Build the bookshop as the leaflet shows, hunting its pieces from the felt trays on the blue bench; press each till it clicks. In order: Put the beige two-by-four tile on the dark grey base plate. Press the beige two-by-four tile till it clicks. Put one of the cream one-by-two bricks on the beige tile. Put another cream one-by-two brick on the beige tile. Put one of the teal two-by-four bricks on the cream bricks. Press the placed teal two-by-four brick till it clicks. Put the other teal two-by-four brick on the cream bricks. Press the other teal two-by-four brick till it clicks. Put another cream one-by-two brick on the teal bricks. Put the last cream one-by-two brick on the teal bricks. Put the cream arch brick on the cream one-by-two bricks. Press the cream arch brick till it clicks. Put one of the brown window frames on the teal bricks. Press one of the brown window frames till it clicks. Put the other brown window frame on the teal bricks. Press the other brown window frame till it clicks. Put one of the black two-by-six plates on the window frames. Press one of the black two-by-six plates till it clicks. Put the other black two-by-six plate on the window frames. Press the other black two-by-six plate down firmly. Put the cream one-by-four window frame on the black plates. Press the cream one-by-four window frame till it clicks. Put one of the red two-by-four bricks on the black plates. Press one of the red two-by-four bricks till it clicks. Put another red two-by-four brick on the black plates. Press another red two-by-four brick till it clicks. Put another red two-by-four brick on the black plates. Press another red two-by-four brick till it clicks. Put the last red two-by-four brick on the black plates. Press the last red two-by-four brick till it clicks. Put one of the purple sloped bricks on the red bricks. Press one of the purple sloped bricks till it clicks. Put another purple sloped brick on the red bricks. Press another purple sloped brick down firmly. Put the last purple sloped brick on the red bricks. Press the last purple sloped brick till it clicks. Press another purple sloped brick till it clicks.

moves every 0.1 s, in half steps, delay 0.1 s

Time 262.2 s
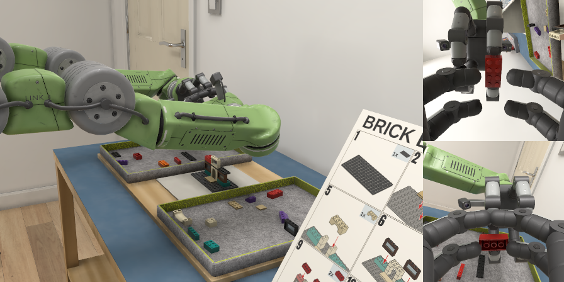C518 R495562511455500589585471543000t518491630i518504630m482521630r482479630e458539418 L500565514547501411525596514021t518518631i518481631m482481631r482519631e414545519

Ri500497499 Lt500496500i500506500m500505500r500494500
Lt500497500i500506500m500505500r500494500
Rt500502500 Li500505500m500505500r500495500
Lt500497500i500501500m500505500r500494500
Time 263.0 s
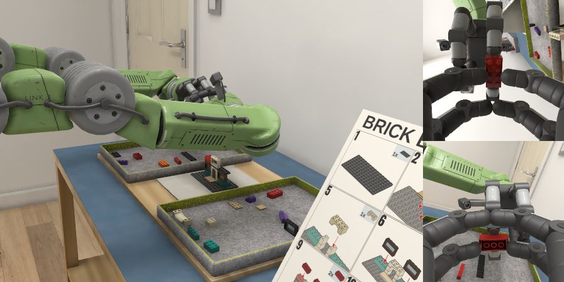C518 R495562511455500589585471543000t518491630i518504630m482521630r482479630e458539418 L500565513546501411525596514010t518513631i518487631m482493631r482507631e414545519

Ri500498498 Lt500494498i500508497m500505496r500495496
Rt500501499 Lt500493497i500510495m500507495r500492495
hold
Ri500498499 Lt500493496i500511494m500507496
Rt500497500i500504500m500499499r500501500
Rt500489501i500514501m500502500r500498500
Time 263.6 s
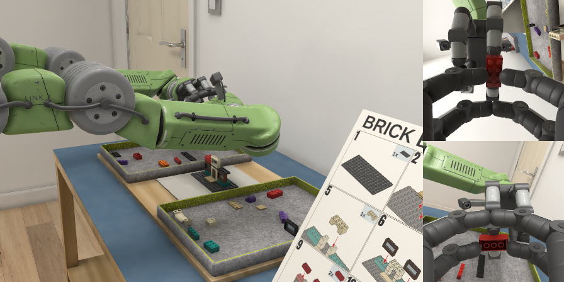C518 R495562511455500589585471543000t518491630i518504630m482521630r482479630e458539418 L500565514546501411525596514010t518513631i518487631m482494630r482505630e414545519

Rt500484501i500521501m500504500r500496501
Rm500505501
hold
Rm500502500
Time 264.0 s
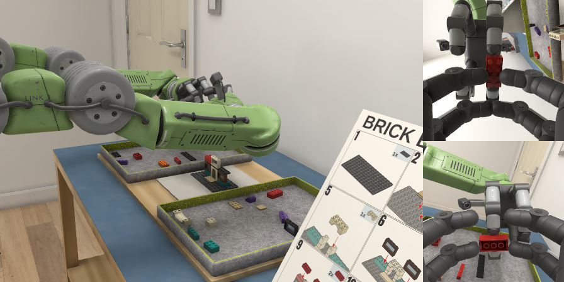C518 R495562511455500589585471543028t518477631i518521631m482524630r482476630e458539418 L500565513546501411525596514010t518513631i518487631m482494629r482505630e414545519

hold
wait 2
R498498495
R504498484
R512498472
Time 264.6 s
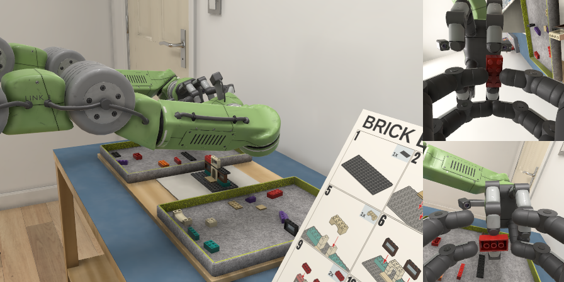C518 R495562510455500589585471543035t518474631i518525631m482525630r482475631e458539418 L500565513547501411525596514010t518513631i518487631m482494630r482505630e414545519

R515498467
R514498469
R508498480
hold
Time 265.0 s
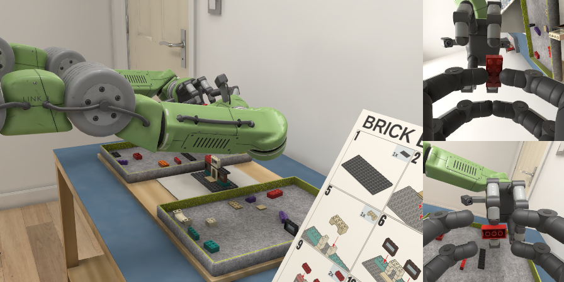C518 R497562505455500589586471543035t518474631i518525631m482525630r482475631e459539416 L500565513547501411525596514010t518513631i518487631m482494629r482505630e414545519

hold
hold
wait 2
L498498495
hold
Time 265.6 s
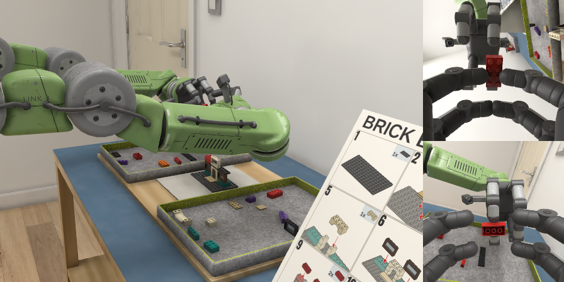C518 R498562504455500589585471543035t518474631i518525631m482525630r482475631e460539415 L500565513547501411525596514010t518513631i518487631m482494629r482505630e414545519

hold
hold
R504498484498492486500t500505500i500497500m500497500r500503500 L502498492511508497500
R510500467494484472500t500506500i500495500m500495500r500505500 L505500482525514495500
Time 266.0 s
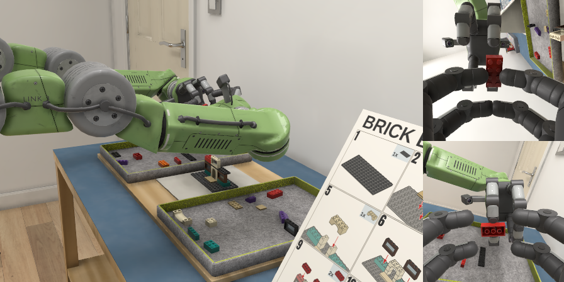C518 R498562504455501589585470543035t518474631i518525631m482525630r482475631e460539415 L500565513546501411525596515010t518513631i518487631m482494630r482505630e414545519

R519502445490474454500 L511500470542524492500
R522506430487466442500t500501499i500498499m500498499r500502499 L513504462554530492500
R525506421486460432500t500502498i500495497m500496498r500504497 L516504456564536490500
R524510418484458431500t500497500i500499500m500499500r500501500 L515510454566538489500
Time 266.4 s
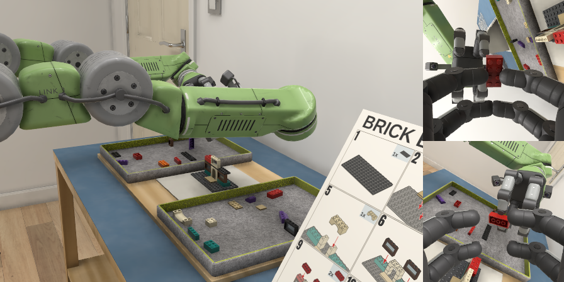C518 R502564492443524578561449560025t518480631i518521631m482521630r482480630e466534415 L502567507531527409535586537010t518513631i518487631m482494629r482505630e420541519

R524512418483456428500t500500499i500496499m500497499r500504499 L515512454568538490500
R526514419483456428500t500500501i500501502m500500502r500499502 L514514455568538490500
R526516419483458428500i500501501 L514516455567538487500
R524520418483458428500m500501501 L515520454567538487500
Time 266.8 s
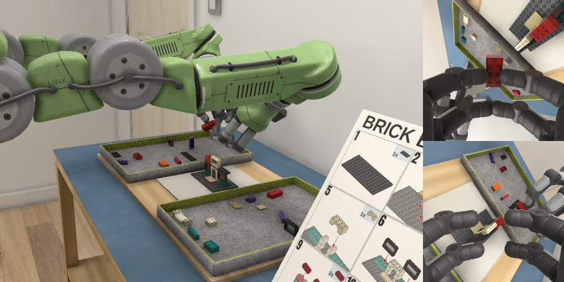C518 R508568475444561556511438578023t518480630i518519630m482519630r482482630e470528414 L505571498511566426555559560010t518513631i518487631m482494629r482505630e427536512

R524524418483456428500 L513524453566538489500
R523526420483456428500r500499500 L515526454566538489500
R523528420482458430500 L514530455566538489500
R523530420484458431500 L514534455566536489500
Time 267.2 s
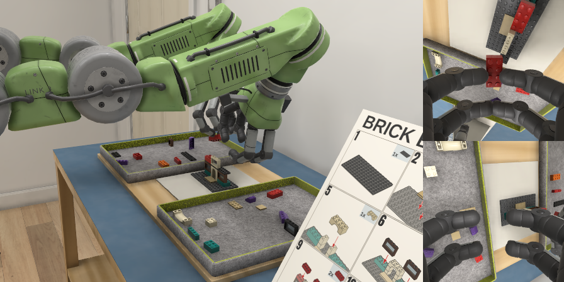C518 R514574458469588535460454580024t518480631i518520631m482520631r482480631e463532411 L508577490502592461575524561010t518513631i518487631m482494629r482505630e433537499

R523534424484458431500 L512544459562532489500
R520534430486462436500e431558473 L510550467552528491500
R515526445488470449500 L506548480532518494500
R512516459490478463500 L499536493515508497500
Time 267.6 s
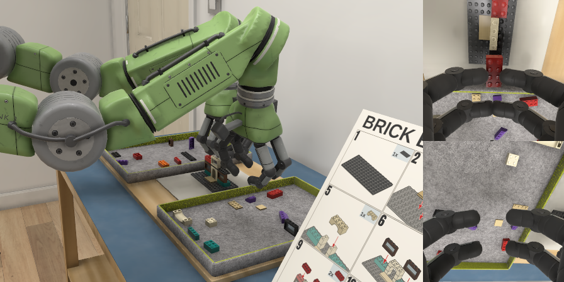C518 R520580442504598522427488567024t518480631i518520631m482520631r482480631e451548407 L511586483504600500588497547010t518513631i518487631m482494629r482505630e434544485

R503512481494488481500 L497526501
R500504496
L499500502
hold
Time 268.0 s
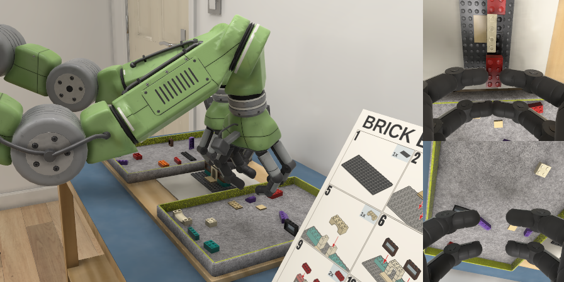C518 R522582439514597519421500561024t518480631i518520631m482520631r482480631e445552404 L511591483505600503589494545010t518513631i518487631m482494629r482505630e433547482

hold
hold
L495498502
R496498503
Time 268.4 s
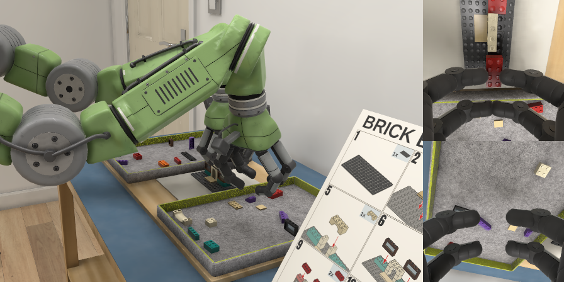C518 R521582438514597519421500561024t518480631i518520631m482520631r482480631e445552404 L511591483505600503589494546010t518513631i518487631m482494629r482505630e433547482

L496498503
Li500510495
hold
hold
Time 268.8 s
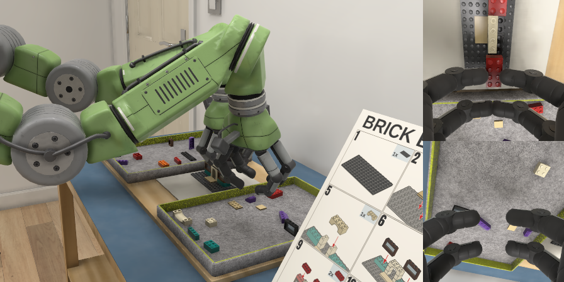C518 R521582439514597519421499561024t518480631i518520631m482520631r482480631e445552404 L511590483505600503589494546010t518513631i518487631m482494629r482505630e433547482

L498508504
L497516505501500498500
L497512505
L498504504
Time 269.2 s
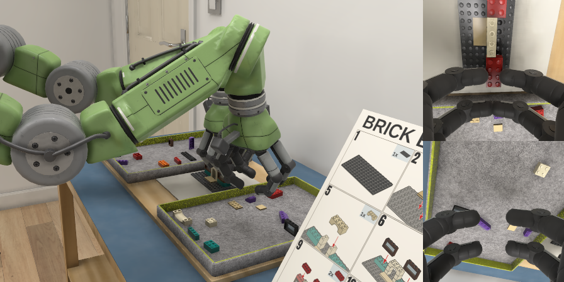C518 R521582439514597519421499561024t518480631i518520631m482520631r482480631e445552404 L511593484505600503589494546010t518513631i518487631m482494629r482505630e433548483

L496500503
L495500502
hold
L499498502
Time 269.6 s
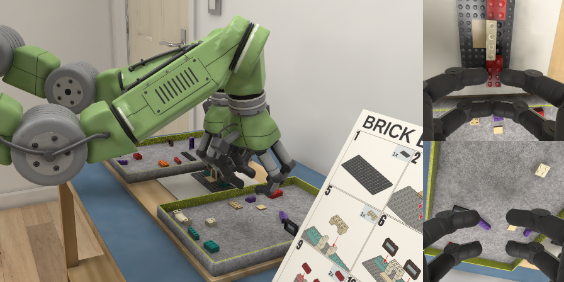C518 R521582439514597519421499561024t518480631i518520631m482520631r482480631e445552404 L511593484506600503589493546010t518513631i518487631m482494629r482505630e432548483

hold
hold
hold
L496500498
L496502498
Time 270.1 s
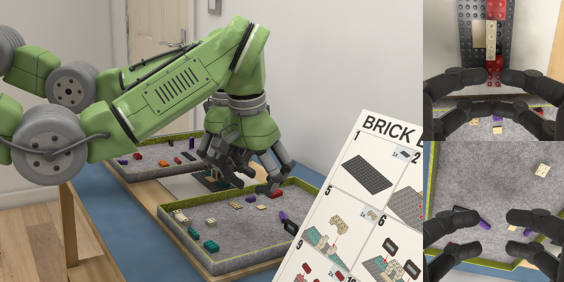C518 R521582439514597519421499561024t518480631i518520631m482520631r482480631e445552404 L511593484506600503589494546010t518513631i518487631m482494629r482505630e432548483

L496500500
L497498501t500494496i500508496m500505497r500495497
Lt500498499i500503499m500502499r500498499
Lt500501500i500499500m500499500r500501500
Lt500502500
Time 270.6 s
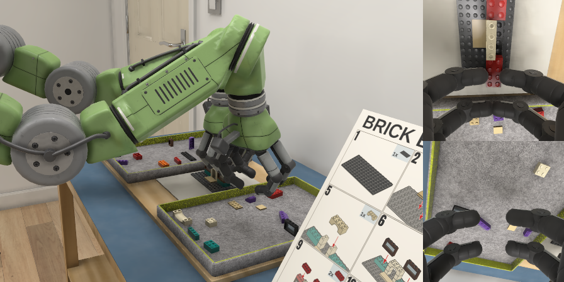C518 R521582439514597519421499561024t518480631i518520631m482520631r482480631e445552404 L511593484506600503589494546010t518513631i518487632m482493630r482506630e432548483

Lt500503500i500497500m500498500r500502500
Lt500505500i500495500m500493500r500507500
Lm500491500r500510500
Li500498499
Lt500500499
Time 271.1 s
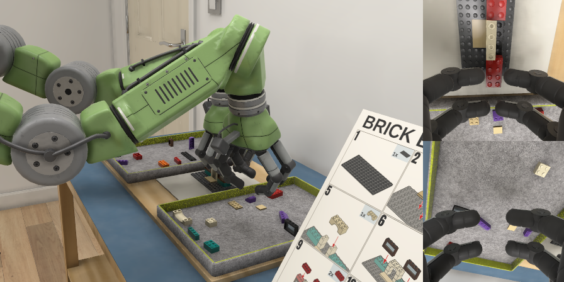C518 R521582439514597519421499561024t518480631i518520631m482520631r482480631e445552404 L511593484506600503589493546018t518517631i518483631m482488630r482512630e432548483

Lm500498501
L497496501
L497490501
L497486501t500496500i500503500m500503500r500498500
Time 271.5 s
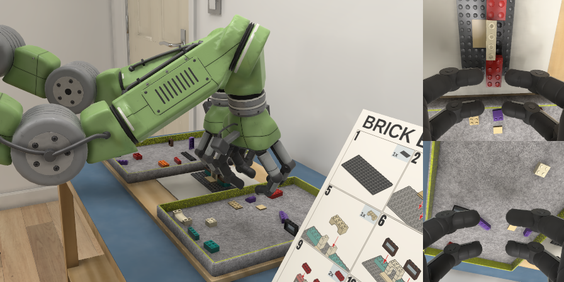C518 R521582439514597519421499561024t518480631i518520631m482520631r482480631e445552404 L511593484506600503589493546019t518518630i518483631m482483630r482517630e432548483

L497490501495500504500t500494500i500505500m500505500r500496500
L497496501492502512500m500505500
Lt500496500i500505500m500505500r500496500
L497500501498500504500t500497500i500505500m500505500r500496500
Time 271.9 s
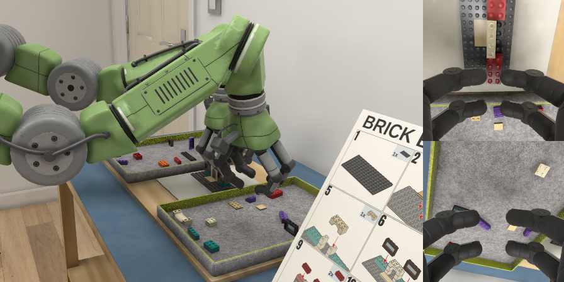C518 R521582439514597519421499561024t518480631i518520631m482520631r482480631e445552404 L511591484502600501589498545010t518513630i518486631m482487631r482514630e434546484

L496500500i500505500m500505500r500496500
L496500500t500497500i500505500m500505500r500496500
L496508500t500497500i500505500m500505500r500496500
L496518500t500496500i500504500r500496500
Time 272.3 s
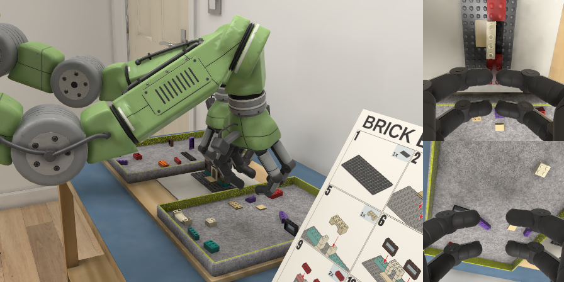C518 R521582439514597519421499561024t518480631i518520631m482520631r482480631e445552404 L511591484500600500589500545002t518509630i518492631m482492631r482510630e435545484

L493532501t500496500r500495500
L488542501t501500500i500502499m500502498r500498499
L488544501t500499499i500505498m500506496r500496497
L490536502t500497500i500507498m500509494r500493495
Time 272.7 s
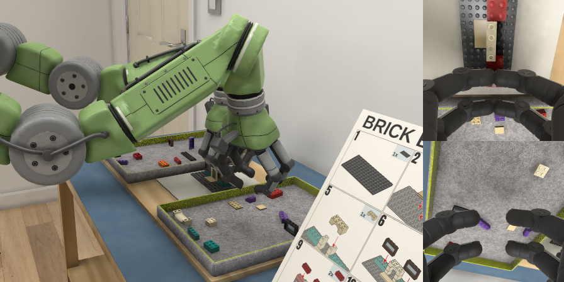C518 R521582438514597519421500561024t518480631i518520631m482520631r482480631e445552404 L511593484502600501589498545000t518506628i518494628m482494631r482507631e434546484

L495510502t500496501i500507499
L499486502i500507500
L499474502t500501502i500501501m500502497r500498498
L497466501t500508502i500492501m500492499r500506499
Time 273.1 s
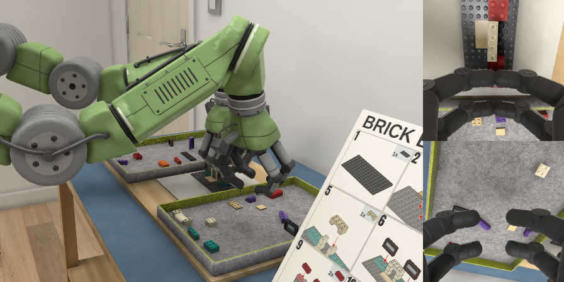C518 R521582439514597519421499561024t518480631i518520631m482520631r482480631e446552404 L511593484500600501589499545000t519507629i518495628m482495630r482507630e435546484

L494466499t500512501i500486501m500486500r500512500
L494472499t500511501i500486501m500486501r500512501
L497482501
L499492502
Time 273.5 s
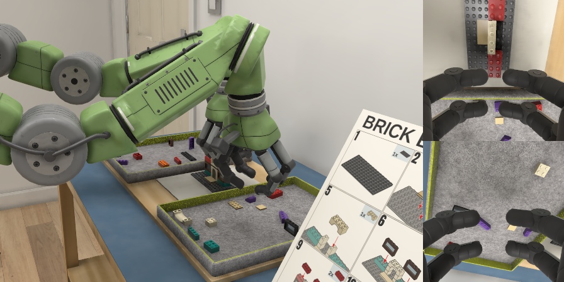C518 R521582439514597519421500561024t518480631i518520631m482520631r482480631e445552404 L510587484501600500589499545017t519517631i518485630m482485630r482516630e435543484

hold
hold
hold
L496496500
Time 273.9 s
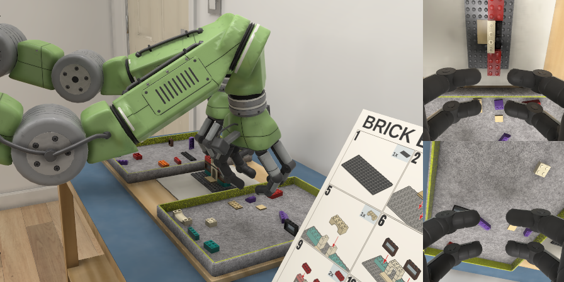C518 R521582439514597519421499561024t518480631i518520631m482520631r482480631e445552404 L511586484500600500589500545024t519520631i518480630m482480630r482519630e435543484

hold
R502498501500502500500t500497500i500503500m500503500r500498500 L496498503500498500500
R515498506497510501500t500492500i500508500m500508500r500492500 L485494517498490499500
R534498513495520504500 L473488535497480496500
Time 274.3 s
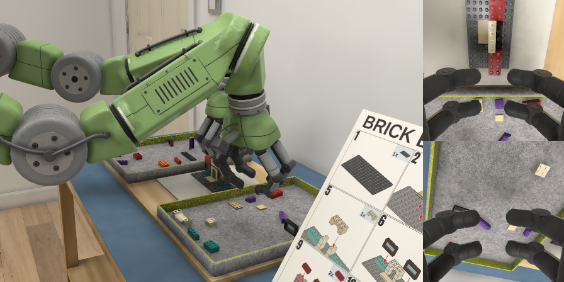C518 R522582439514597519421499562025t518480631i518520631m482520631r482480631e446552404 L510586484500600500589500546024t519520631i518480630m482480630r482520630e435542484

R558504523493534510500 L454484559496468494500
R578510531491546513500 L439482579496456491500
R594522537490554515500 L427480593494448490500
R598534537490558515500 L424482600492444489500
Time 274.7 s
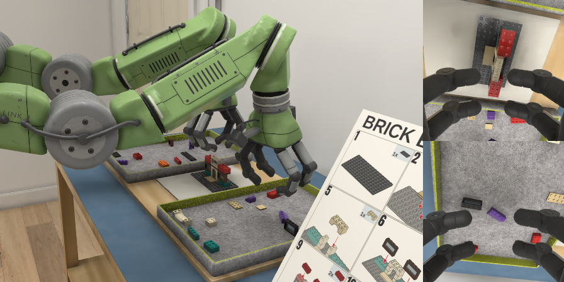C518 R533584442511599512437498577039t518472631i518527631m482527631r482472631e457547410 L503583495505600498577497563024t519520631i518480630m482480630r482520630e427546489

R591540533491554513500 L422488604492442489500
R577540529490546511500 L420492603493440492500
R554532521492534507500 L420496603493440492500
R536524514496522503500 L422500599494442490500
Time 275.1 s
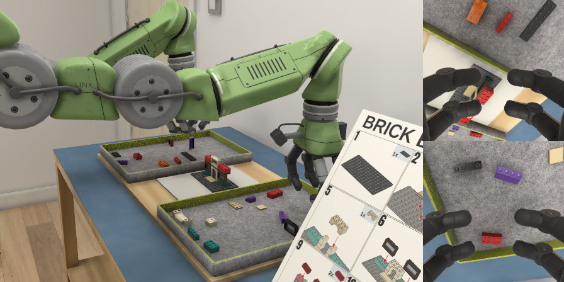C518 R551592449501600502469499595040t518472631i518528631m482528631r482472631e478534419 L488580515515599497546496589024t519520631i518480630m482480630r482520630e411550496

R517512506 L425506594494446490500
R504504500501504498500 L432508584496450491500
L448508566496462494500
L466506543497474496500
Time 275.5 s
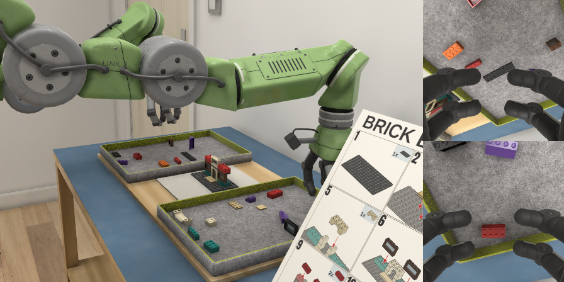C518 R556595451499600500479500598040t518472631i518528631m482528631r482472631e485529422 L473581535523597499509499600024t519520631i518480630m482480630r482520630e399553499

L483504520498486499500
L495502506
hold
L498498499
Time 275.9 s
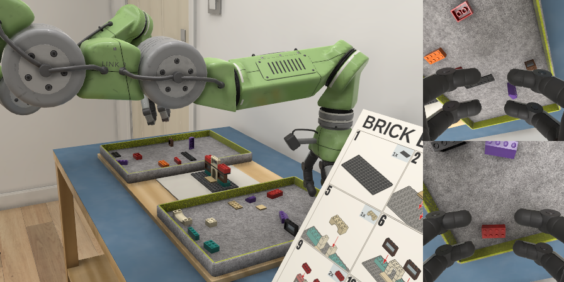C518 R556595451500600500479500598040t518472631i518528631m482528631r482472631e485530422 L469582541524597500496501600024t519520631i518480630m482480630r482520630e397554500

hold
hold
hold
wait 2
R497516496
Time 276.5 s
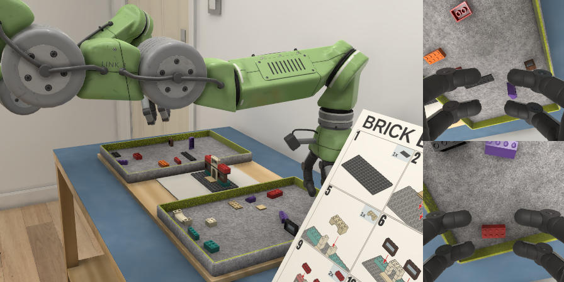C518 R556595451500600500479500598040t518472631i518528631m482528631r482472631e485530422 L469582541524597500496500600024t519520631i518480630m482480630r482520630e397554500

R496534498
R496538498
R498528499
R498516499
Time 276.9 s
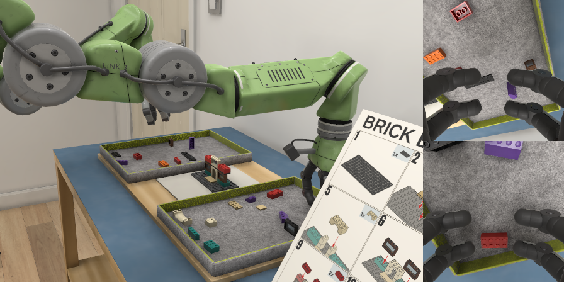C518 R556601451499600500479500598040t518472631i518528631m482528631r482472631e485531422 L469582541524597500496500600024t519520631i518480630m482480630r482520630e397554500

hold
hold
Rt500505500i500497500m500497500r500503500
Rt500507500i500495500m500495500r500505500
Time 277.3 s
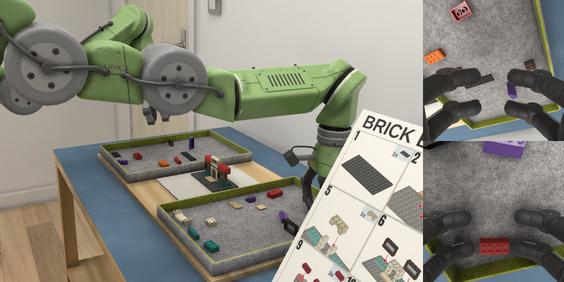C518 R556603451500600500479500598040t518472631i518528631m482528631r482472631e485532422 L469582541524597500496500600024t519520631i518480630m482480630r482520630e397554500

Rt500506500i500495500r500505500
Ri500495500m500495500r500505500
Ri500495500m500495500r500505500
Rt500501500i500495500m500495500r500505500
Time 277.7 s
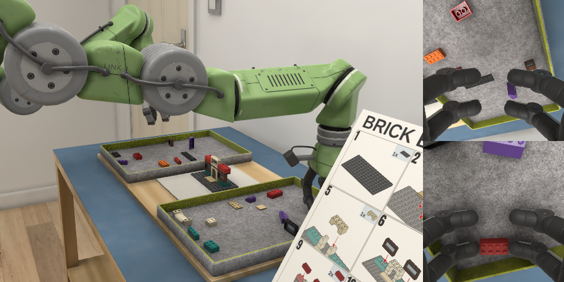C518 R556603451500600500479500598027t518479631i518522631m482522631r482477631e485532422 L469582541524597500496500600024t519520631i518480630m482480630r482520630e397554500

Rt500502500i500495500m500500499r500501500
Rt500503500i500495500m500500499
Rt500503500i500495500r500500499
Rt500503500i500495500
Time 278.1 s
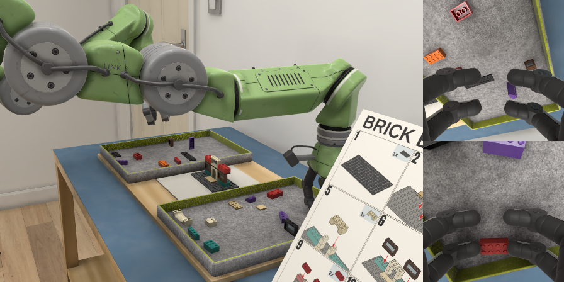C518 R556603451500600500479500598019t518481631i518516631m482522630r482478631e485532422 L469582541524597500496500600024t519520631i518480630m482480630r482520630e397554500

Rt500503500i500495500
Rt500503500i500495500
Rt500503500i500495500
Rt500503500i500495500
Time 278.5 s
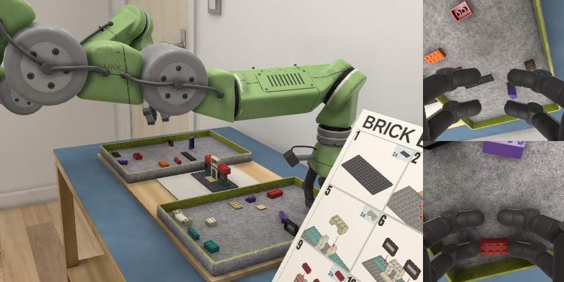C518 R556603451500600500479500598010t518485631i518511631m482522630r482478631e485532422 L469582541524597500496500600024t519520631i518480630m482480630r482520630e397554500

Rt500503500i500495500
Rt500503500i500495500
Rt500503500
Rt500503500
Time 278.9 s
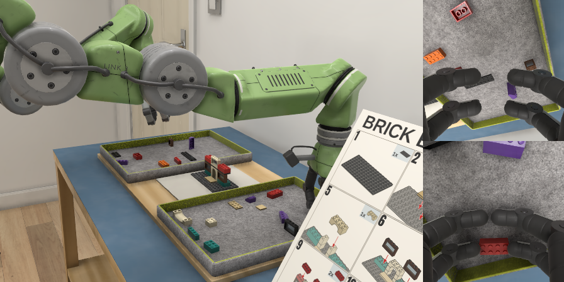C518 R556603451500600500479500598001t518488631i518505631m482522630r482478631e485532422 L469582541524597500496500600024t519520631i518480630m482480630r482520630e397554500

Rt500503500
Rt500503500
Rt500503500
Rt500504499
Rt500504499
Rt500504499i500499499
Rt500500498i500495497m500497499r500503499
Rt500500498r500504499
